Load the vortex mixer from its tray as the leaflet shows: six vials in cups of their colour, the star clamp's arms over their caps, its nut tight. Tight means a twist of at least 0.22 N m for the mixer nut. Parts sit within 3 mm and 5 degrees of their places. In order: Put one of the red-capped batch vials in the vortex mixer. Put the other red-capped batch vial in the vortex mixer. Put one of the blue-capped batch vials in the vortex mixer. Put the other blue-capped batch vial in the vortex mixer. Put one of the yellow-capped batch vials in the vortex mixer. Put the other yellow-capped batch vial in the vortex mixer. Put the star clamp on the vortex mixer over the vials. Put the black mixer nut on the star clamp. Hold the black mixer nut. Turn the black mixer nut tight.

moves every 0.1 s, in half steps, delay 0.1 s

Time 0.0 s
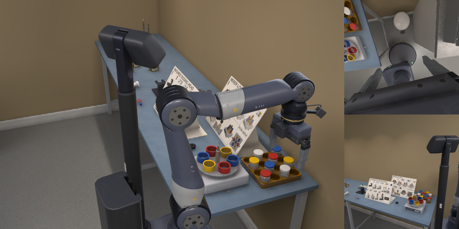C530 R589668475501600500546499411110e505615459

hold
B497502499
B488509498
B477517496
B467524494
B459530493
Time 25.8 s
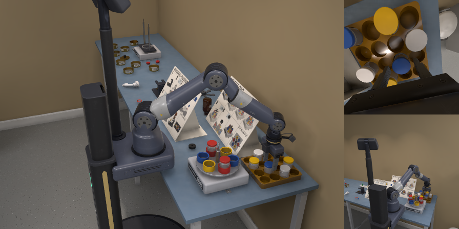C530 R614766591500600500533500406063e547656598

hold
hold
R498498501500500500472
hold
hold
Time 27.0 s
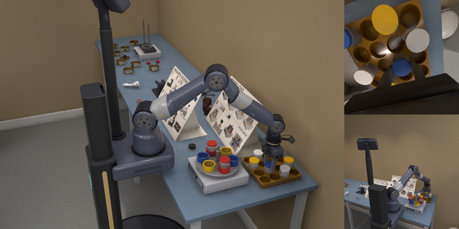C530 R614766591499600500533500406046e547655598

R493428500
R481404499
R454394501
R428396502
R405404504
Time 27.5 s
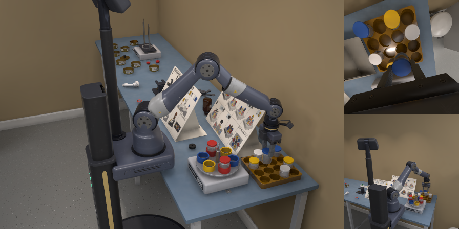C530 R605742591500600500533500406046e532638599

R396418504
R387426505
R381432506
R380440504
R376446505
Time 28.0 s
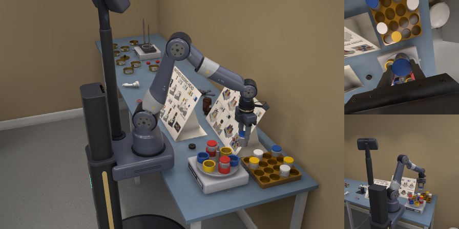C530 R571721593501600500533499406046e501620603

R376460505
R372476507
R381510506
R398542503501500502500
R429570501
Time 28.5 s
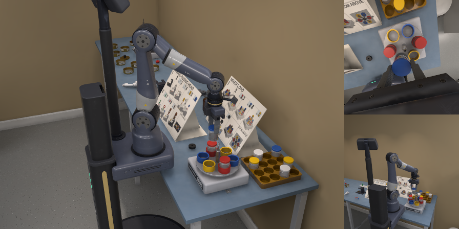C530 R540722594500600500533500406046e473614607

R459584501
R482570501
R494544501
R497520499
hold
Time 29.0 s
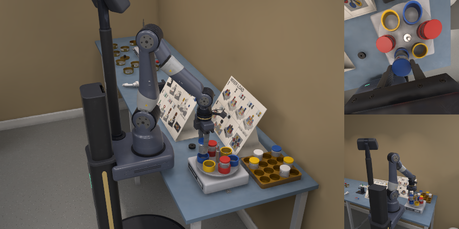C530 R536736594500600500533500406046e480615605

R500500500
hold
hold
R500506500
R500516500
R500526500
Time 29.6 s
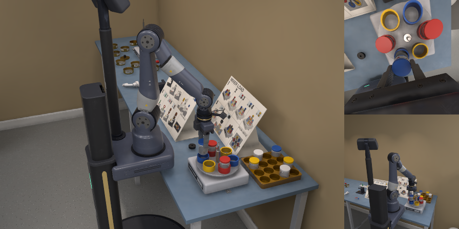C530 R536737594500600500533500406046e482615605

R500532500
R500534500
R500532500
R500524500
R499514498500500500511
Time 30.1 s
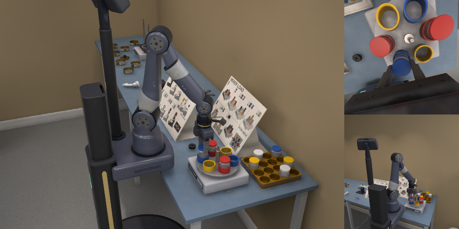C530 R537746595500600500533500406046e491617603

R499506498
hold
R500500500
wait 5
R500500500
hold
R502500499
hold
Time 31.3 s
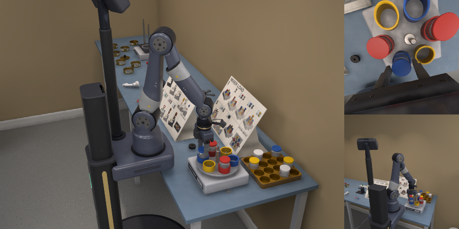C530 R537747595500600500533500406057e492617603

R500500500
R498498501
R500486500
R502468499
R508442502
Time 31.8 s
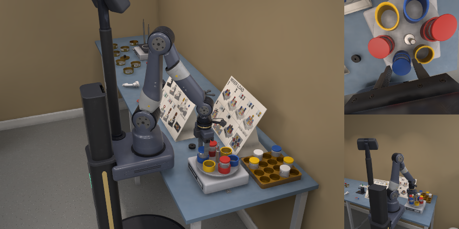C530 R537744595500600500533500406057e489616603

R522424506500500500507
R550426515
R577436522500498500500
R600454530500494500500
R612466535500494500500
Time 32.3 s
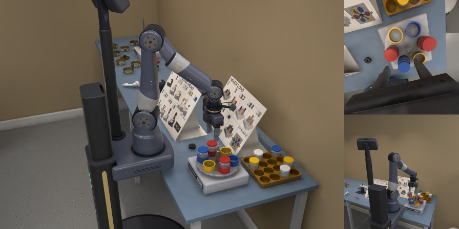C530 R553726599500600500535500406064e486616605

R615472535500494500500
R618472536502492499500
R619472535502492499500
R617472534502492499500
R618470536502492499500
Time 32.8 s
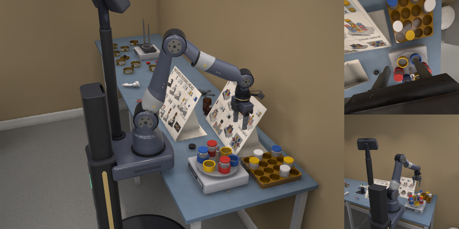C530 R585718609500600500541500409064e509622607

R618470536499492498500
R617472534499494498500
R618476536502494499500
R610498534502494499500
R600528530501494497500
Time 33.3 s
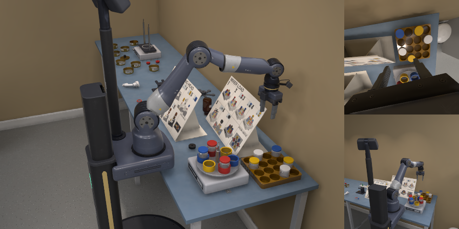C530 R617713619499600500547501412064e534639612

R572570521
R546604513
R526618506
R515624503
R507616500
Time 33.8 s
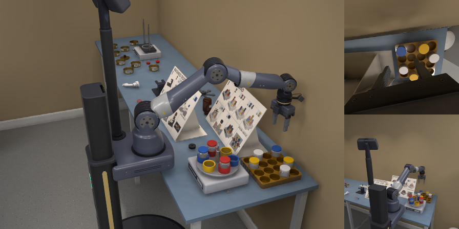C530 R630740623500600500548500412064e549658614

R503598501
R500572500
R497542499
R496518498
R499504498
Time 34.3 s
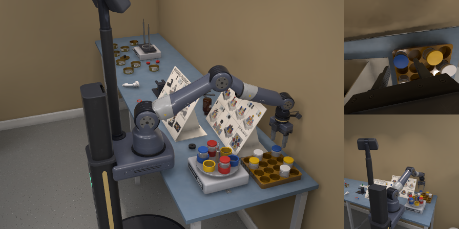C530 R630757623500600500548500412064e552664615

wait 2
R497498499
hold
R497502499
R497512502500498500500
R495526503
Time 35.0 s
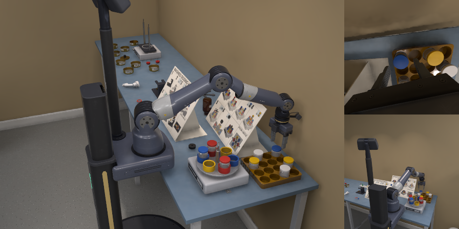C530 R630759623500600500549500413064e553665615

R497538502
R497538499
R497530499
R499516498
hold
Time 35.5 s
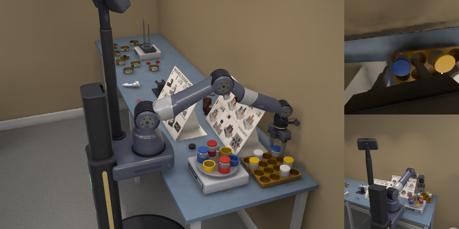C530 R630767624500600500549500413064e555669615

hold
R498498501500500500472
R498500501
hold
hold
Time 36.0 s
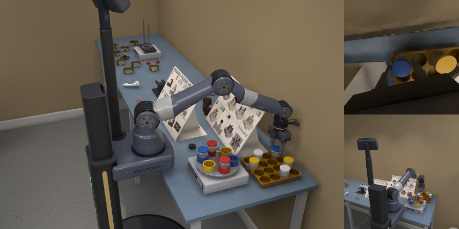C530 R630768624500600500549500413046e555669615

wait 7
R497496499
hold
hold
hold
R499484498
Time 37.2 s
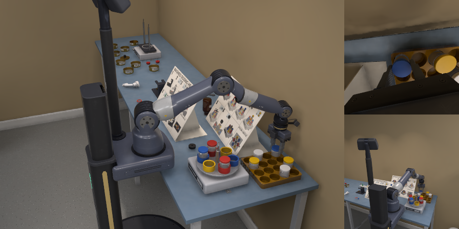C530 R630767624500600500549500413045e555669615

R498462497
R496430493
R494406482
R487398454
R479406424
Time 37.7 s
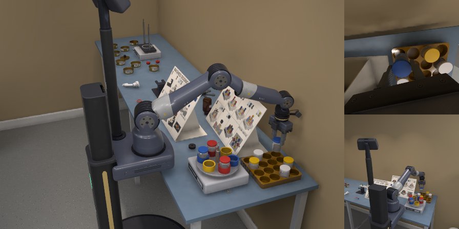C530 R629749619500600500549500413045e549658612

R465424403
R452444396
R434458397
R419472408
R400480426
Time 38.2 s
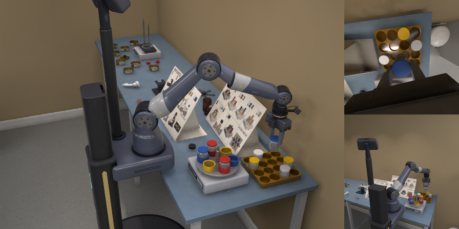C530 R614734592501600500549500413045e536641600

R384486447
R370492471
R370498494
R381504511
R393510518
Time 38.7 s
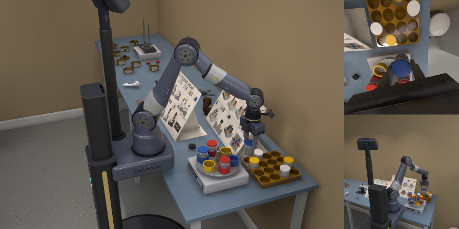C530 R581733585501600500549500413045e512625599

R427516517
R460518511
R485512506
R497504502
hold
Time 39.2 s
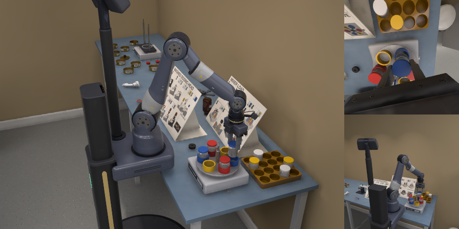C530 R570736588500600500549500413045e507622600

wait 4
R500500500
hold
hold
hold
R500508500
R500516500
R500526500
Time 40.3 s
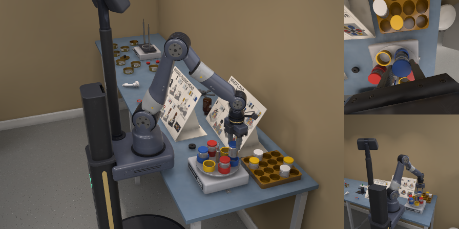C530 R570738588500600500549500413045e508623600

R500534500
R497536499
R497532499
R497522499
R500512500500502500512
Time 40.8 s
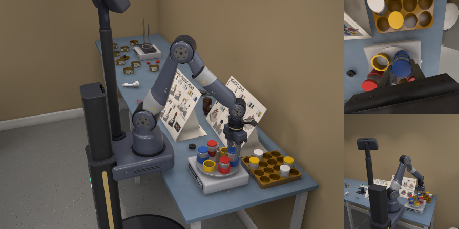C530 R570747588500600500549500413045e514625599

R500506500
hold
hold
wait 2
R500488500
R503474501
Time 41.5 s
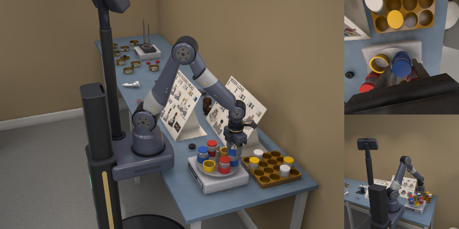C530 R570748588500600500548500412057e514625599

R525472511
R550484522
R576514532
R588544537500500500507
R583554535
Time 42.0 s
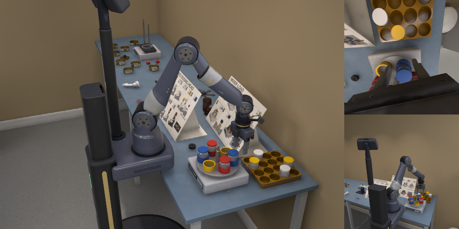C530 R584746594500600500548500412057e524631601

R570552529
R546540520
R525528511
R508514502
hold
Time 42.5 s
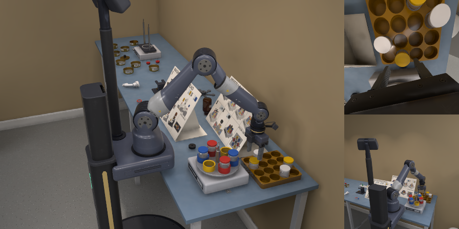C530 R597758600500600500548500412064e535641603

hold
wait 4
R497498499
hold
hold
R499506498
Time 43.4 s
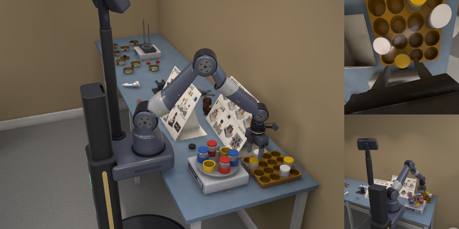C530 R597758600500600500548500412064e535641603

R501516497
R501532497
R499540498
R499534498
R500522500
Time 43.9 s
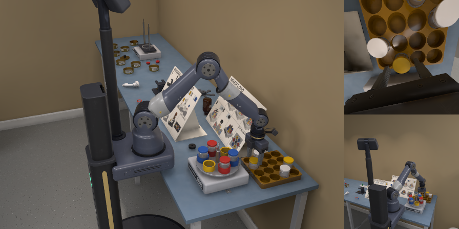C530 R598766599500600500548500412064e539645602

R498510501
hold
hold
R499498498500498500472
hold
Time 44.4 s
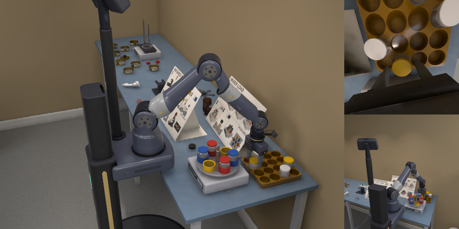C530 R598767599500600500549500413063e540646602

R499500498500500500500
hold
hold
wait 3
R498484501
R498464501
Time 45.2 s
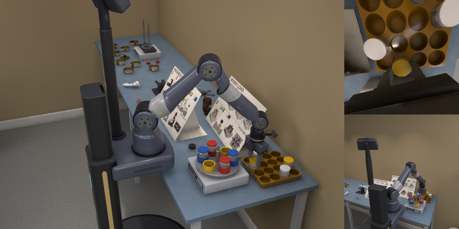C530 R598767599500600500549500413045e540645602

R496436498
R494410494
R485392481
R472388468
R453400451
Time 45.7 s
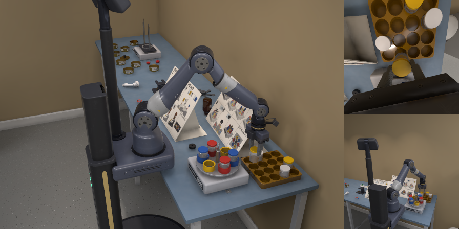C530 R596745596500600500549500413045e526633601

R437414439
R420430437
R405446439
R393464451
R383476461
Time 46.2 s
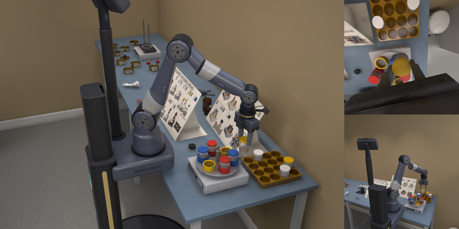C530 R575725581500600500549500413045e502620598

R376494481
R381514497
R402542506
R432560509
R463554508
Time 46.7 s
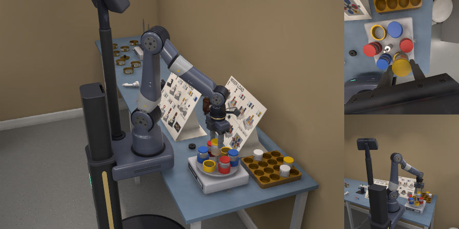C530 R545729578500600500549500413045e485616601

R485538502
R497520499
hold
hold
hold
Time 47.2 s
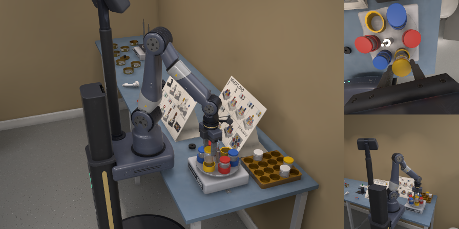C530 R542736579500600500549500413045e488616600

hold
hold
R503500501
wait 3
R499506498
R499516498
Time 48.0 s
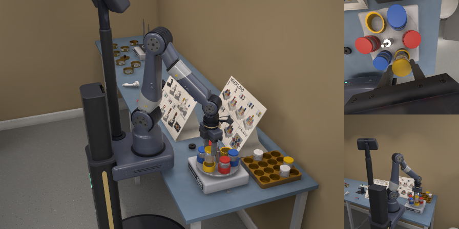C530 R543737579500600500549500413045e489616600

R499526498
R499534498
R500534500
R500530500
R500524500
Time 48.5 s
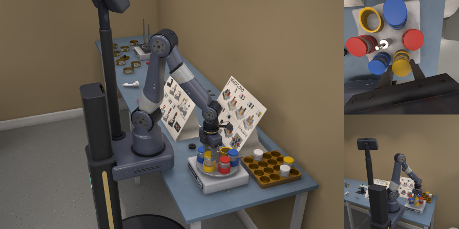C530 R542745578500600500549500413045e496618597

R500514500500500500512
R500506500
R500502500
hold
hold
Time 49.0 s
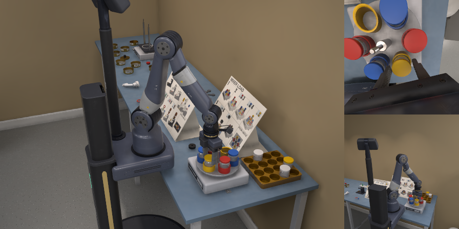C530 R543748578500600500549500413057e498619596

hold
R500484500
R502464499
R513436502
R532418507500500500507
R569428516
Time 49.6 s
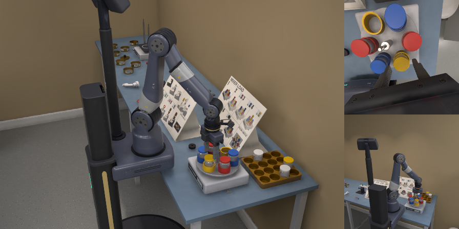C530 R546735579500600500549500413059e489617600

R603454522
R622484524
R629504527
R627518528
R626526527
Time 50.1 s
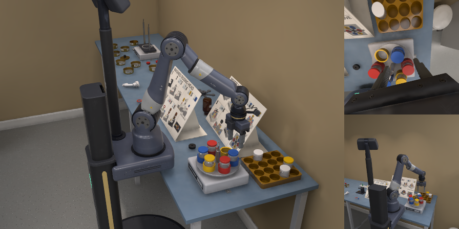C530 R578731586499600500549500413064e510623599

R624532528
R623536526
R623538526
R621540525
R618544524
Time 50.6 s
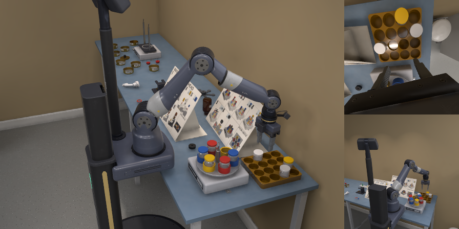C530 R615742594499600500549500413064e537643600

R615550524
R607558521
R587558519
R555550512
R525536504
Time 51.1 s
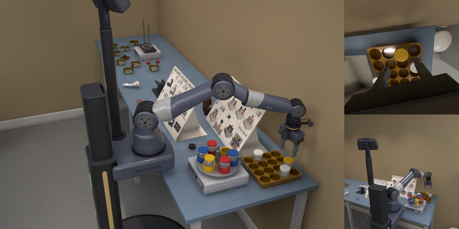C530 R637755599499600500549501413064e556672602

R507518500
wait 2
R499498498
hold
R497500499
R496508500
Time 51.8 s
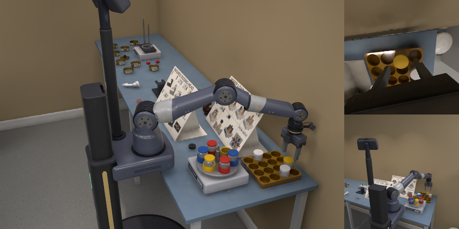C530 R638757599500600500549500413064e557674602

R497516502
R497532502
R498542501
R497536499
R497522499
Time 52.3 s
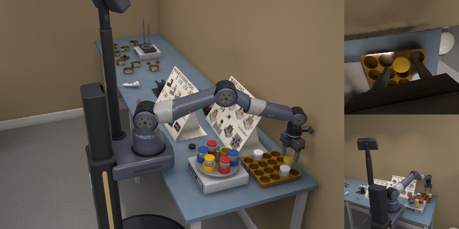C530 R638765599500600500549500413064e558678603

R499510498
hold
hold
R498498501500500500472
hold
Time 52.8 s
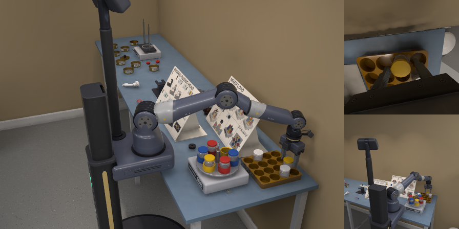C530 R638768599500600500549500413063e559679602

hold
hold
hold
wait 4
R497498499
R496498500
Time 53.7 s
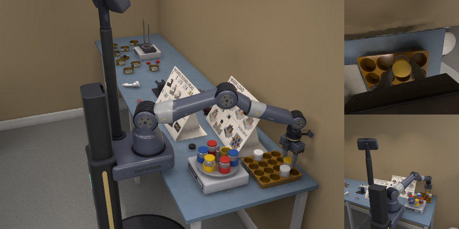C530 R638768599500600500549500413045e559679603

hold
R497498499
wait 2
R497484499
R497466499
R496436500
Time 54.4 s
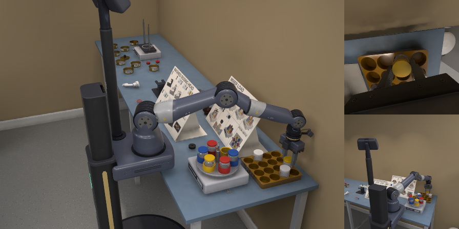C530 R638764599500600500549500413045e558677603

R488414500
R466400501
R440402504
R413416506
R396438507
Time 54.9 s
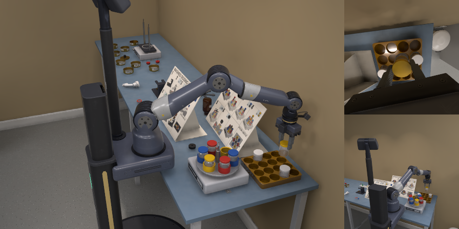C530 R626740600500600500549500413045e545652603

R384458507
R378470508
R378480508
R377488506
R372494507
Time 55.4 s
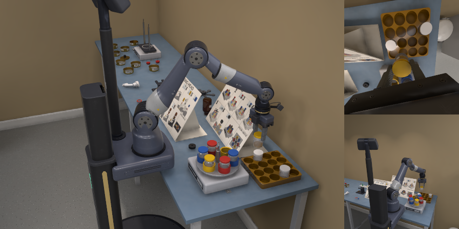C530 R594732602500600500549500413045e521629605

R376498509
R388504507
R402512506
R435518503
R466518501
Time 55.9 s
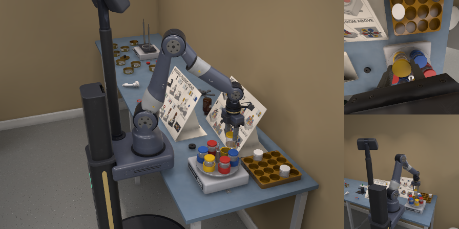C530 R566735604500600500549500413045e502620606

R488512500
hold
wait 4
R500500500
hold
hold
